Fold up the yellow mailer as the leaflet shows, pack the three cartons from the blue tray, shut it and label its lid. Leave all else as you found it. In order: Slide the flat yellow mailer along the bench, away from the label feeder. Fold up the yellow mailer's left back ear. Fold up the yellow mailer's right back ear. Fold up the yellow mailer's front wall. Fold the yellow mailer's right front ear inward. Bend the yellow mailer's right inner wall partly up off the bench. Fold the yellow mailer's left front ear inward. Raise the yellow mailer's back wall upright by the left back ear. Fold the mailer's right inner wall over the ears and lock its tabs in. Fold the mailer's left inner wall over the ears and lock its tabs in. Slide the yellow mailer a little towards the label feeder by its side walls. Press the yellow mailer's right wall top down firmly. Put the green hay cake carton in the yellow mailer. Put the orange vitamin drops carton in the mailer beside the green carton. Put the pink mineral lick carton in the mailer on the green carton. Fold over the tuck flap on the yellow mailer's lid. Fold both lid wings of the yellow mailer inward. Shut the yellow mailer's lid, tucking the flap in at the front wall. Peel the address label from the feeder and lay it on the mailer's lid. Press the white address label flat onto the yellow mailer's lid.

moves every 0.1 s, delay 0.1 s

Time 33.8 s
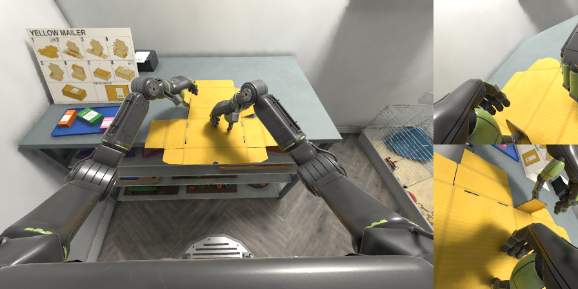C553 R510628368504600502413503549045t515516624i521576626m504577625r488578622l472580610e569598297 L473611393520593530448536422046t516483624i521423625m504422625r488422622l473420610e425597293 E499554

Ri500511500 L493498500
hold
Ri500512500
R501507498 L501498499
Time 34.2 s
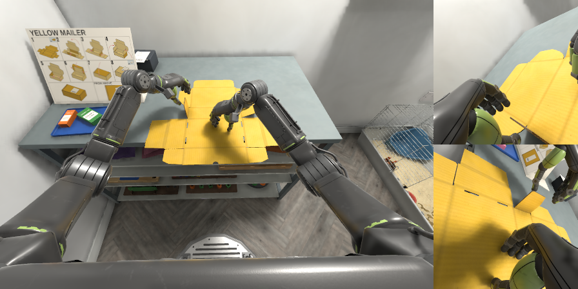C553 R510628368504600502413503549045t515516624i521576626m504577625r488578622l472580610e569598297 L467610393517595526448531420046t515483624i521423625m504422625r488422622l473420610e422594294 E499554

R500496499i500512500 L505487491495504502500
R499483500500502498500 L512476481489509505500
R506473506505510501500i500502500 L521480474489513507500
R519472512510517504500i500492500 L530493469492515509500
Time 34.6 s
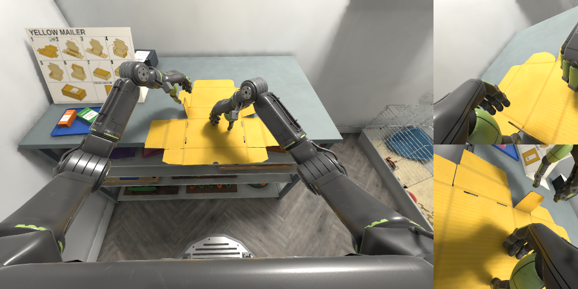C553 R510625367505600501413504549050t515516624i521587626m504577625r488578622l472580610e569597297 L470605388515597517442522422046t515483624i521423625m504422625r488422622l473420610e422590296 E499554

R531478513514519507500i500490500 L535503469494516509500
R539484513516517509500 L535509472495516509500
R542488513517516509500 L531518475496513508500
R542489513518516509500 L527525478497511507500
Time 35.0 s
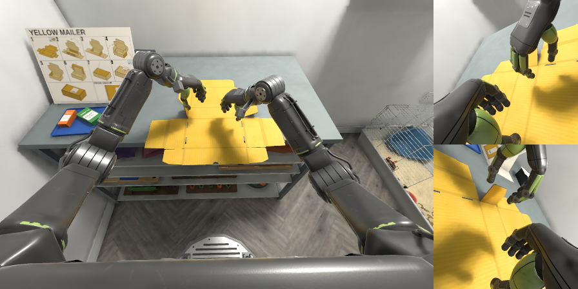C553 R521615374499598520429485569046t515516624i521578626m504577625r488578622l472580610e579601292 L483606375503600505423506436046t515483624i521423625m504422625r488422622l473420610e427588299 E499554

R540489512518515510500 L522531481497509505500
R540490512518515510500 L518532483498507504500
R536496513517514509500 L511522489499504503500
R530503514516513509500
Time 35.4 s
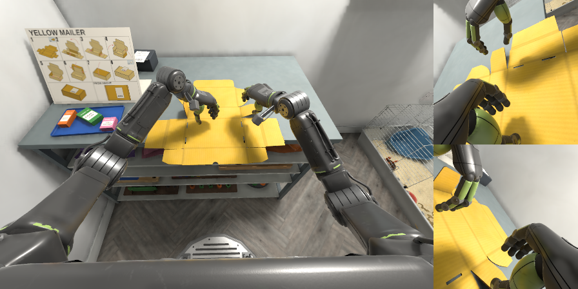C553 R539610381493588547452456575046t515516624i521578626m504577625r488578622l472580610e587608279 L493619367495600501415496448046t515483624i521423625m504422625r488422622l473420610e432593298 E499554

R521514516513511509500
R513522516511508508500
R506517510507505505500
R501505502503502502500
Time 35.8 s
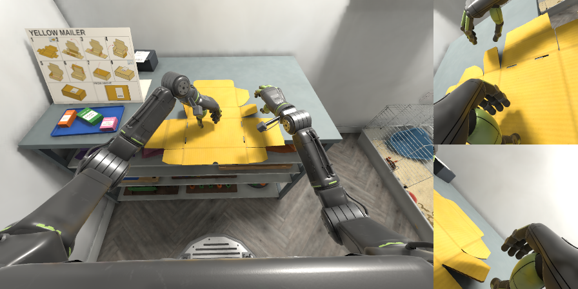C553 R549614388491577564469437571046t515516624i521578626m504577625r488578622l472580610e583615271 L494621366493600501414495449046t515483624i521423625m504422625r488422622l473420610e432593298 E499554

R500499499
hold
hold
hold
R498499499 L499499499
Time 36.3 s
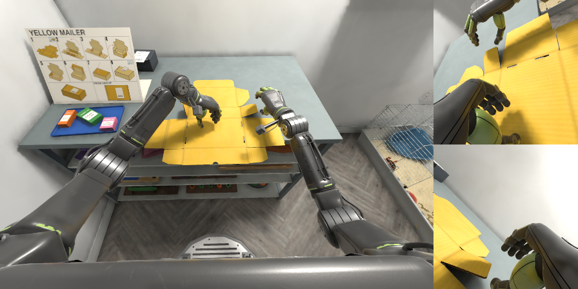C553 R551617389491573567474433569046t515516624i521578626m504577625r488578622l472580610e582616270 L494621366494600501414495449046t515483624i521423625m504422625r488422622l473420610e432593298 E499554

R498498498 L498499499
hold
R499498499
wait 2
L498509500
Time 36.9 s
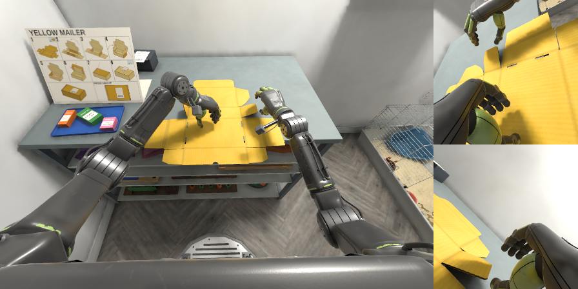C553 R550617389491573567474433569046t515516624i521578626m504577625r488578622l472580610e582616270 L494621366494600501414495449046t515483624i521423625m504422625r488422622l473420610e432593298 E499554

R500501499 L496518501500499500500
R500510499502502501500 L496520501
R499517500504503501500 L498516500
R491513500 L499511498
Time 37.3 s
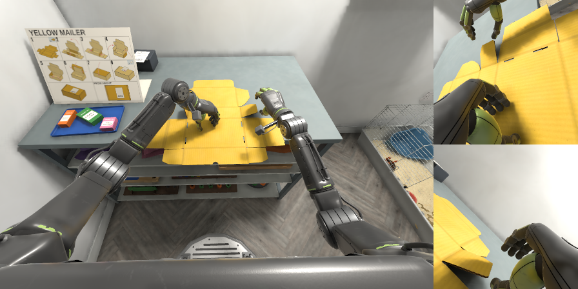C553 R550619389491573568475432569046t515516624i521578626m504577625r488578622l472580610e581617269 L493627367494600501415495448046t515483624i521423625m504422625r488422622l473420610e432595296 E499554

R482503500
R481491502498500500500 Li500497501
R483482504496499500500
R482478505494495500500 Li500496501
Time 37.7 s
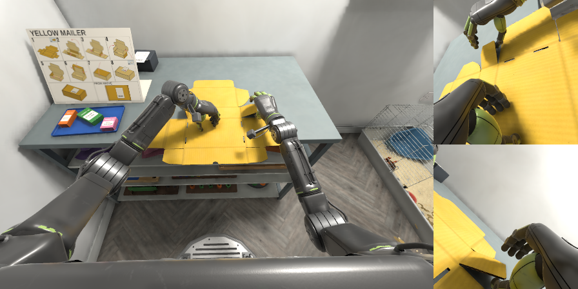C553 R544621390492572569476431568046t515516624i521578626m504577625r488578622l472580610e574619270 L493627368496600502415497448044t515484624i521425625m504423625r488422622l473420610e432596296 E499554

R479479506491492499500
R476484507490490499500t500501500 Li501495502
R472489507490488499500 Li501494502
R470496506490487499500t500502500
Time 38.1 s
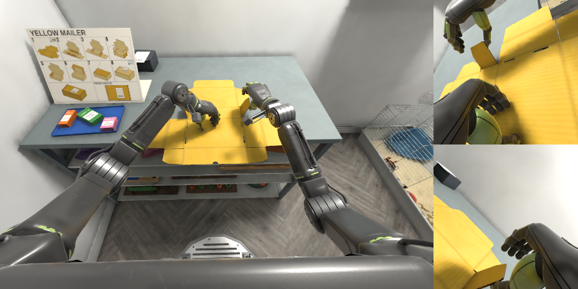C553 R537614392487578561470439573047t515515624i521578626m504577625r488578622l472580610e575613280 L493627368496600502415498448044t515484624i521425625m504423625r488422622l473420610e432596296 E499554

R470502505491487500500 Li500493501
R471509503491488500500t501503500 Li500492501
R474514502492489500500
R478519501495491499500 Li500492501
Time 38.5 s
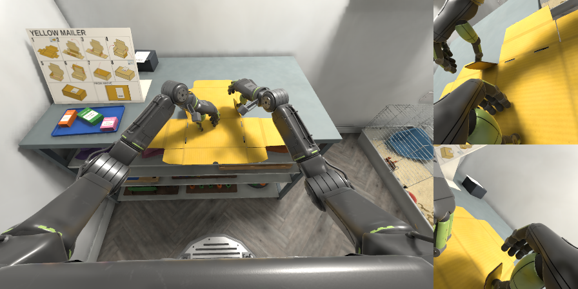C553 R522615394477587543453451574046t514516624i521578626m504577625r488578622l472580610e574604291 L493627368496600502415498448045t515484624i521425625m504423625r488422622l473420610e432596296 E499554

R482521500497494499500 Li500491501
R490514499
R498502499500499500500 Li500490501
R509487498500500500500
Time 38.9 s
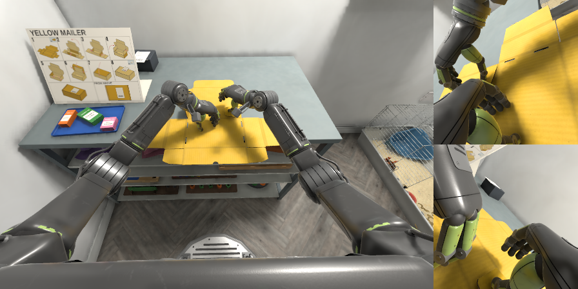C553 R514623395474590535446456572044t515518624i521578626m504577625r488578622l472580610e571602294 L493627368496600502414498448045t515484624i521425625m504423625r488422622l473420610e432596296 E499554

R519475498499500500500
R527474499497501498500t501499501e514492503 Li500490501
R531479500495502496500t500498500
R534486501493502495500 Li500489500
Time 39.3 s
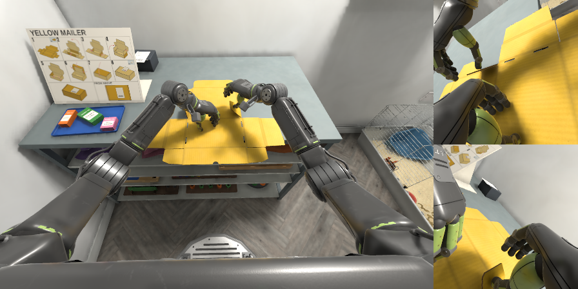C553 R521614394475591534445458573044t515518624i521578626m504577625r488578622l472580610e575600295 L493627368496600502414498448045t515484624i521424625m504423625r488422622l473420610e432596296 E499554

R533490502493502495500
R520495501495502496500
R507498500 Li500489501
hold
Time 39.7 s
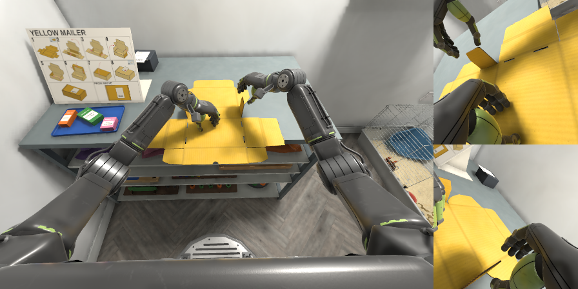C553 R534610394482595526445469578046t515516624i521578626m504577625r488578622l472580610e581595297 L493627368496600502414498448045t515484624i521424625m504423625r488422622l473420610e432596296 E499554

Li500488502
R499499500
hold
hold
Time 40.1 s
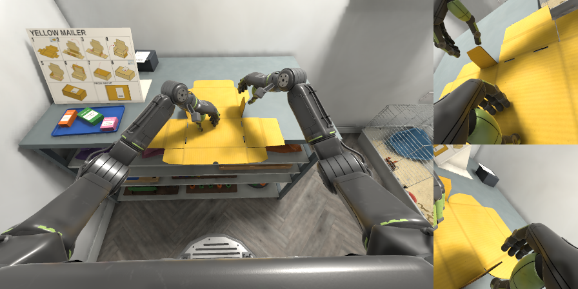C553 R534610394483595525445469578046t515516624i521578626m504577625r488578622l472580610e581595297 L493627368496600502414498448045t515484624i521424625m504422625r488422622l473420610e432596296 E499554

R500500501 Li500487500
hold
hold
hold
R498492490495508493500 L500501498t500506500i500481500m500494500r500494500l500494500
